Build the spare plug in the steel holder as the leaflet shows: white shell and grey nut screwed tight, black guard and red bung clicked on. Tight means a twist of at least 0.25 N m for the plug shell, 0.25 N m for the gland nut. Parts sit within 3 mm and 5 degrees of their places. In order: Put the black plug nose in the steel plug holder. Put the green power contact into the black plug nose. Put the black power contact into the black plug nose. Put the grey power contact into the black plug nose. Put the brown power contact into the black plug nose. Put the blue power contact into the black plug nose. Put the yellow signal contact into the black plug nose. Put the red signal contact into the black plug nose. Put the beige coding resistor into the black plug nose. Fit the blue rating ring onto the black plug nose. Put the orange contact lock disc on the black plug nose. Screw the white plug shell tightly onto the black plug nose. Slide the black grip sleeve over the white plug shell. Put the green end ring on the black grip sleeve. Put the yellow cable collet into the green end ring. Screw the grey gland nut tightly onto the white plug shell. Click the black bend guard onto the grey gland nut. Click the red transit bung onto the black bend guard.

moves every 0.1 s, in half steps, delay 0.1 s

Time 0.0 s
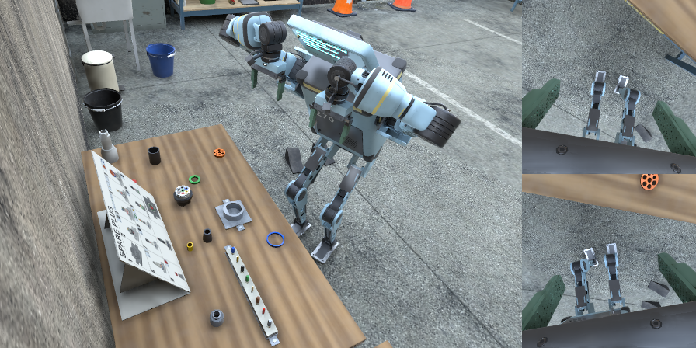C542 R518659535500600500424500565110e483629600 L568666486500600501424500566110e636631456

hold
R500494500e493510490 L500494500e496506496
R501482501e485524473 L501482501e486512491
R501468501e483524463 L500466500e482506490
R500454500499500501500e489510463 L500454500499500501500e480496494
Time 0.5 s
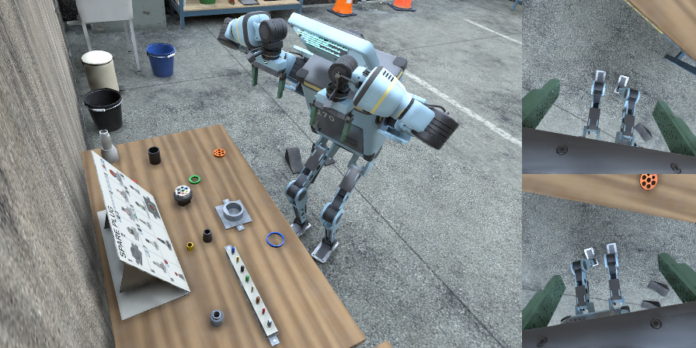C542 R519656535500600499424500565110e482631597 L568663486500600501425500566110e635632455

R500446500e499486476 L501446501e482486498
R501454501e503470492 L501452501e486480500
R501458501e506460503 L500456500e490476501
R500460500e507458504 L500462500e493474501
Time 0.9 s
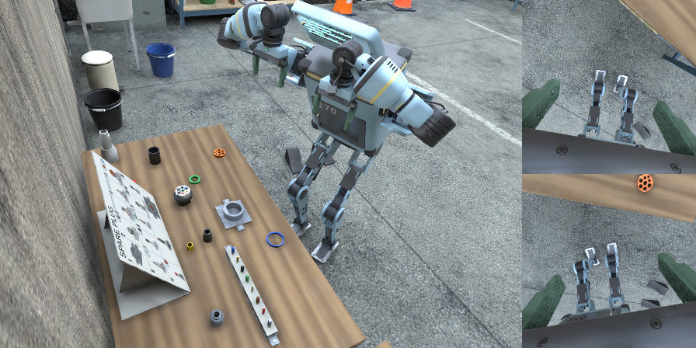C542 R519645536499600499424500565110e481629592 L568651486499600500425499566110e631629454

R500458500e507458504 L500460500e493474504
R500460500e507460504 L500460500e493476504
R500468500e506466503 L500466500e494478503
R499474499e504468504 L499474499e499476504
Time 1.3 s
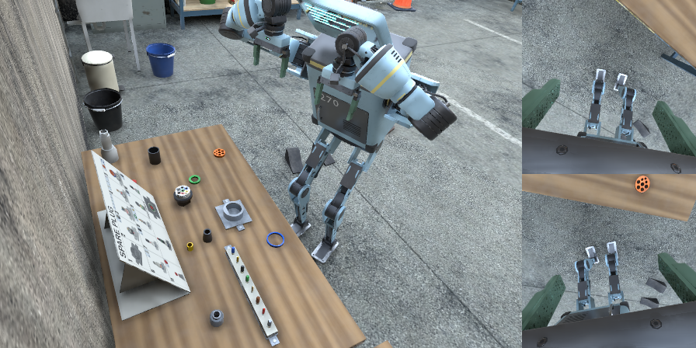C542 R519636536499600499424500565110e483620593 L568643486500600500425500566110e630624455

R497486497501500499500e503474506 L497486497501500499500e504478504
R497500497 L499500499
hold
hold
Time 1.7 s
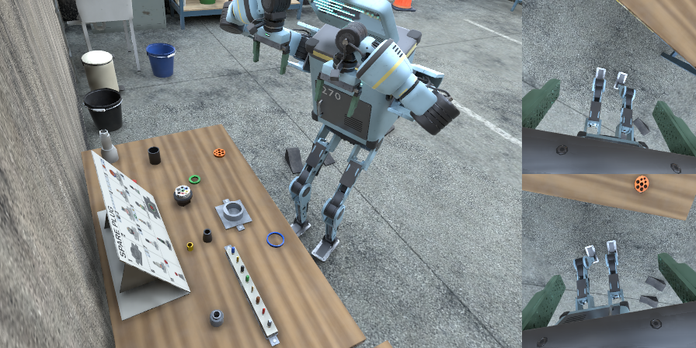C542 R518634535500600500424500565110e483615594 L568641486500600501425500566110e630620456

hold
hold
B502501498
B508504492
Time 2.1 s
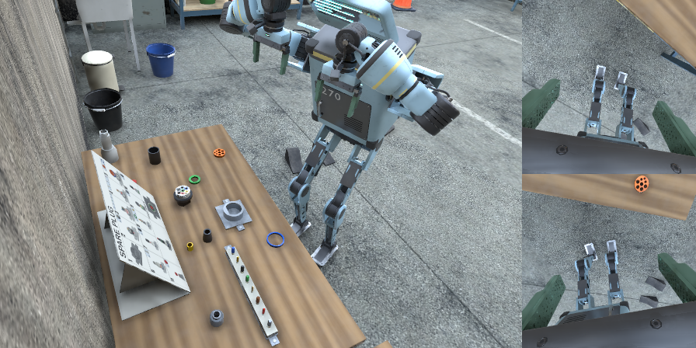C542 R518633535500600499424500565110e483615594 L568640486500600501425500566110e630620456

B518510482
L497502494 B530516471
B540521462
B548524455
